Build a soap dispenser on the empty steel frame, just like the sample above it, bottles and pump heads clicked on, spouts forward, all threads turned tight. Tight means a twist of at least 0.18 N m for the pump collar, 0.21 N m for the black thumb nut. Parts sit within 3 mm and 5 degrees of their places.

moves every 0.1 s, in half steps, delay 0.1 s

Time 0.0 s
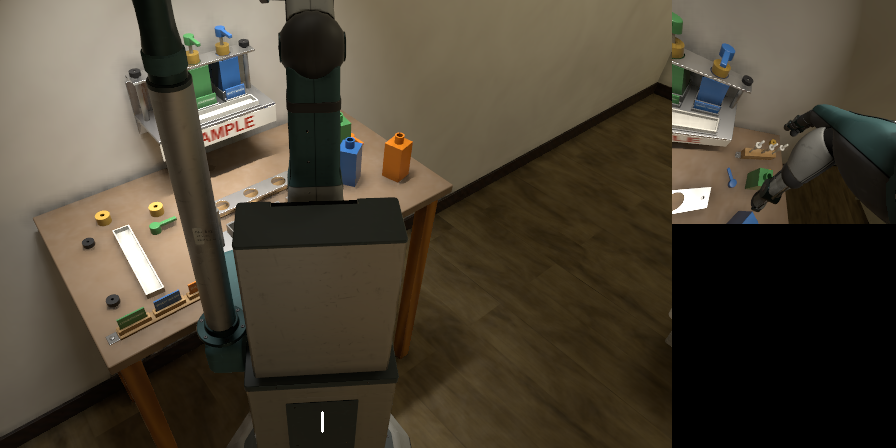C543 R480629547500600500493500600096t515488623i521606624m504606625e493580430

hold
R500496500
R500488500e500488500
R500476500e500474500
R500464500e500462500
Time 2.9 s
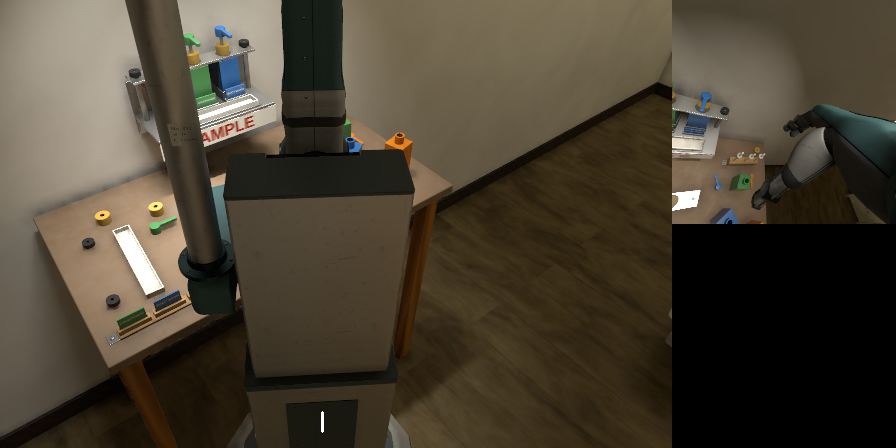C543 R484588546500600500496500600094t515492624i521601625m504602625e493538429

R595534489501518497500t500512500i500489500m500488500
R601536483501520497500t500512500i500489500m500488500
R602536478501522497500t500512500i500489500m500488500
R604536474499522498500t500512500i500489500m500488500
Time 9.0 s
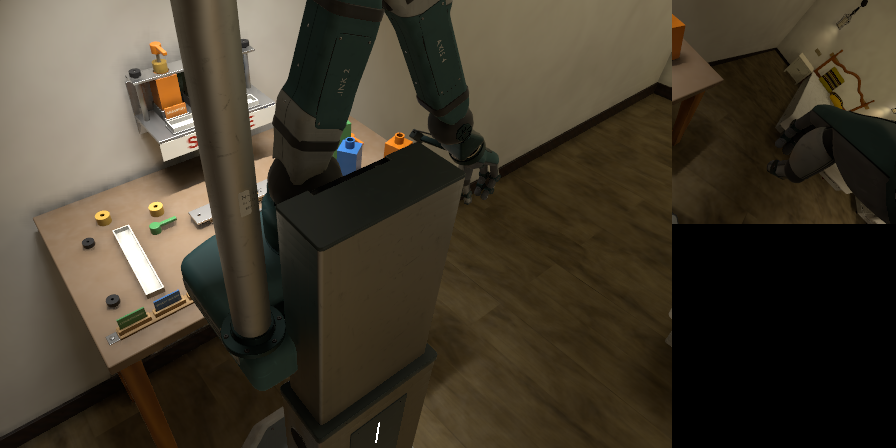C543 R573668456507599492578500563021t515528625i521565625m504564625e509540416

B487499582
B486499583
B485499585
B485499586
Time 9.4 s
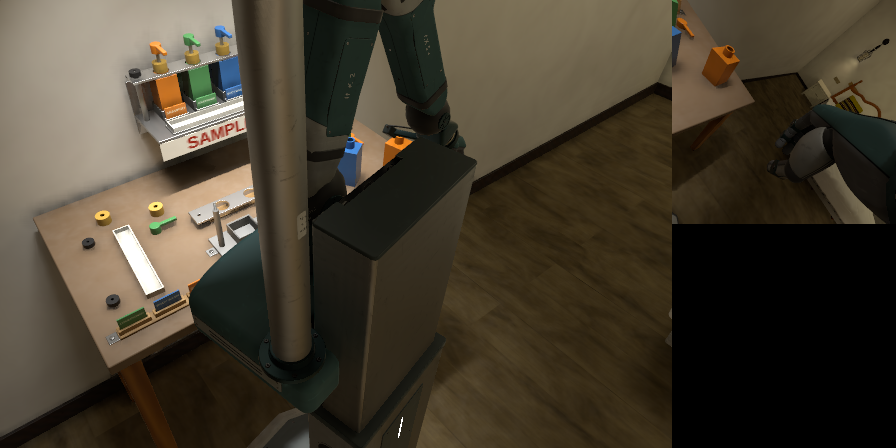C543 R559668468509599494560500580021t515528625i521565625m504564625e508540413

B486499586
B485498587
B485498587
B485498586
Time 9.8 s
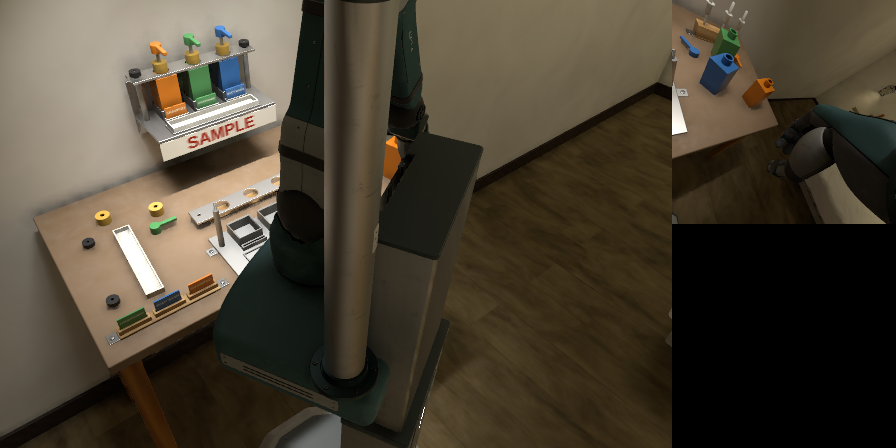C543 R542668476510599496537500593021t515528625i521565625m504564625e507540410

B486498585
B486498585
B486498583
B486498581
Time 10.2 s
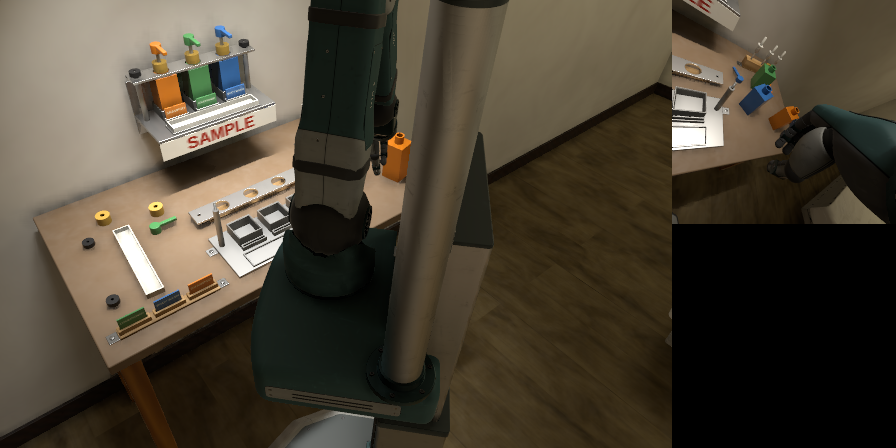C543 R524668480511599499512500599021t515528625i521565625m504564625e507540407

B486498579
B487498578
B488499575
B488499572
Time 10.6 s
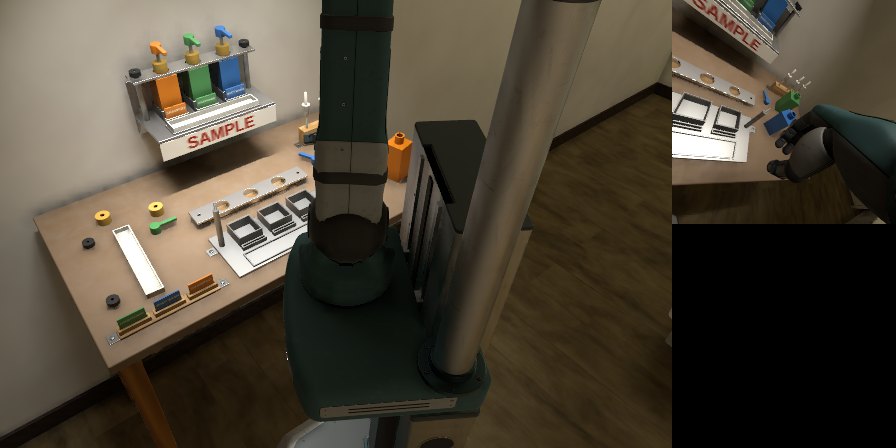C543 R507668479511599501488500599021t515528625i521565625m504564625e507540404

B488499570
B489499567
R500500500 B490499564
B490499559
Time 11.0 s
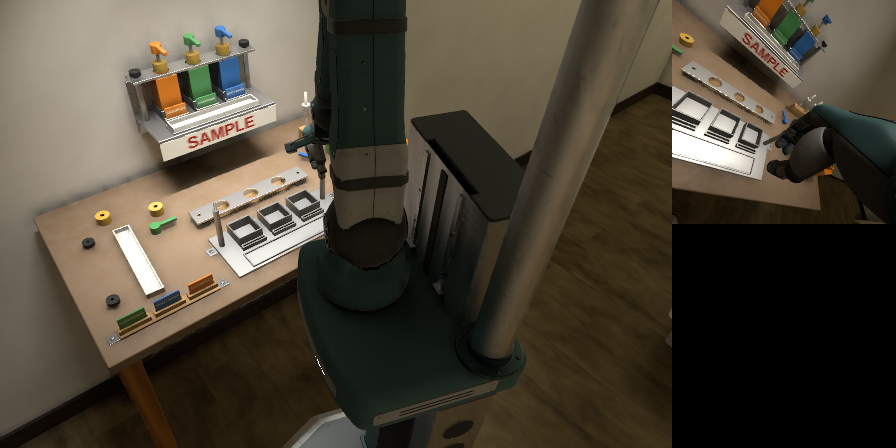C543 R492668475510599503468500595021t515528625i521565625m504564625e508540402

B491499555
B491499552
B492499547
R500500500 B493499542
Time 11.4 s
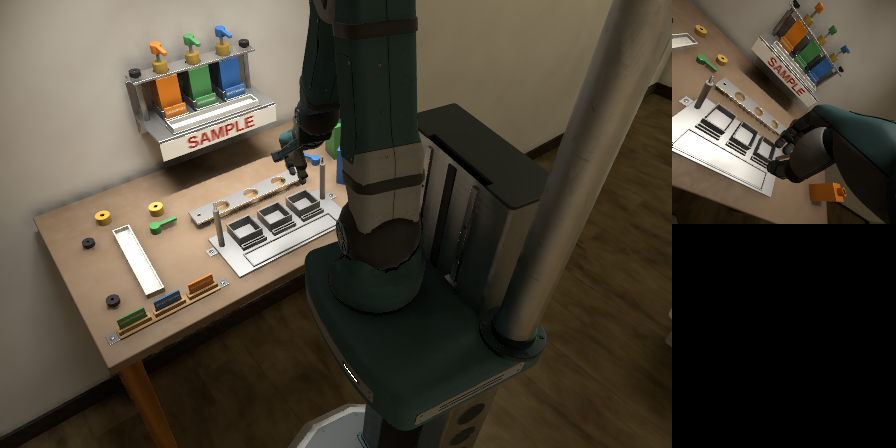C543 R482668469509599505452500588021t515528625i521565625m504564625e510540400

B494499537
B495499533
B496499528
B497499524
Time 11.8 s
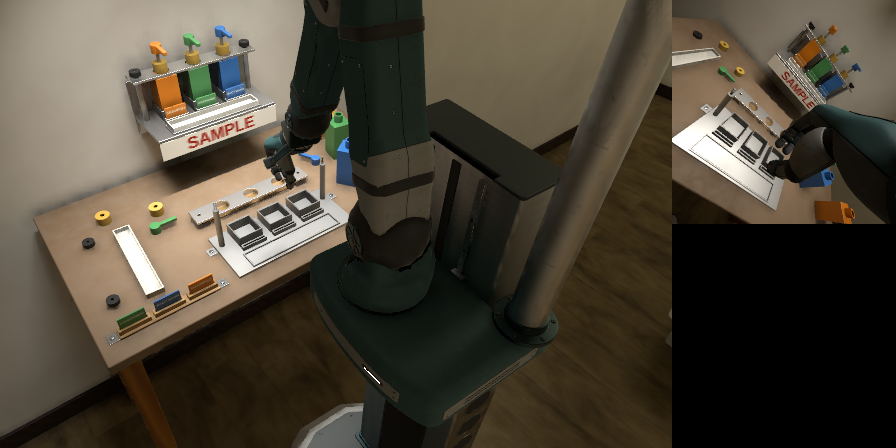C543 R476668465509599506443500582021t515528625i521565625m504564625e511540399

B497499518
R501500502 B498499513
B499499507
B501499503
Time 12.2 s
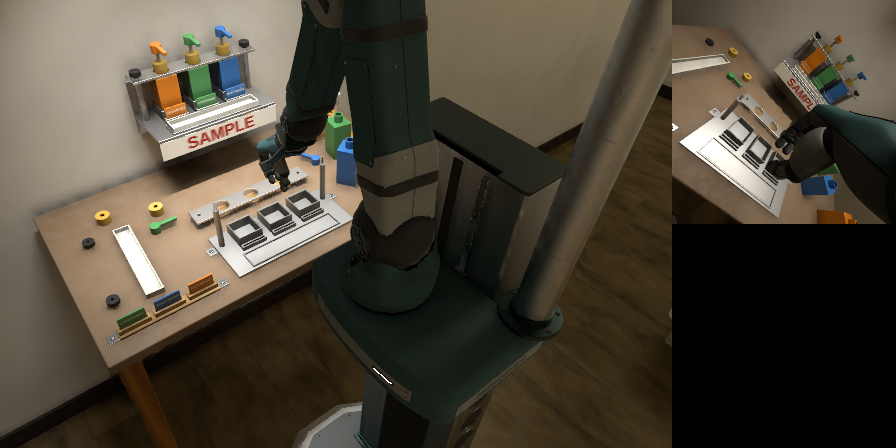C543 R473668463509599506439500580021t515528625i521565625m504564625e511540398

B508499501
B518499501
B529499504
B539500508
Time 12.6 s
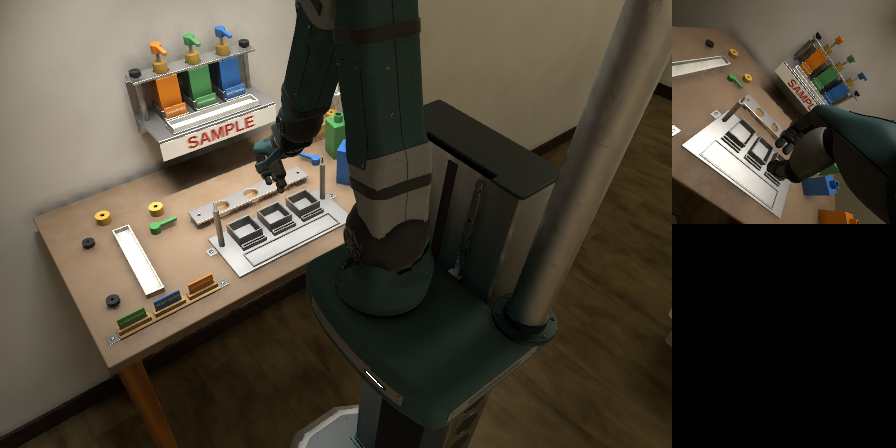C543 R470668461509599506441500580021t515528625i521565625m504564625e509540397

B547500509
B555500508
B561501508
B565501508
